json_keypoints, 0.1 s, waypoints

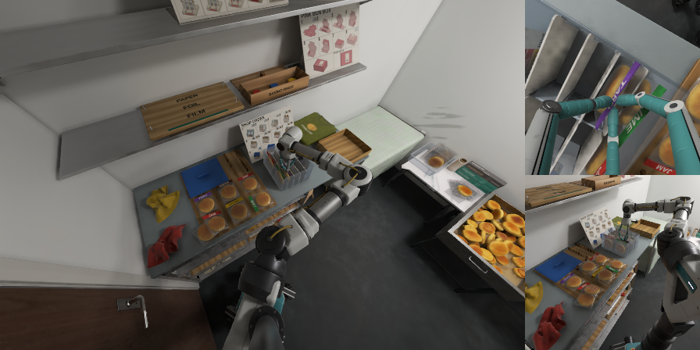R 114 -738 136, 0 0 -100, 66 75 0, 6, tips 0 -7 200, 9 6 200, -9 6 200. Base. Head -68 56. Camera 13 -79 1053, 21 -51 -84, -93 -37 0
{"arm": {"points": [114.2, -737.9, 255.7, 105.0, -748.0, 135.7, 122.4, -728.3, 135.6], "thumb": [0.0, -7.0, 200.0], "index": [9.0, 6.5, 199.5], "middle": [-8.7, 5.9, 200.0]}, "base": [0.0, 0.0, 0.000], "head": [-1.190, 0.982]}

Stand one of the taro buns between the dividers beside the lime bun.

{"arm": {"points": [114.0, -737.6, 252.9, 106.9, -745.5, 133.0, 120.1, -730.6, 132.9], "thumb": [0.0, -3.4, 198.5], "index": [7.3, 4.8, 198.9], "middle": [-7.0, 4.0, 199.0]}, "base": [0.1, 0.1, 0.000], "head": [-1.188, 0.982]}
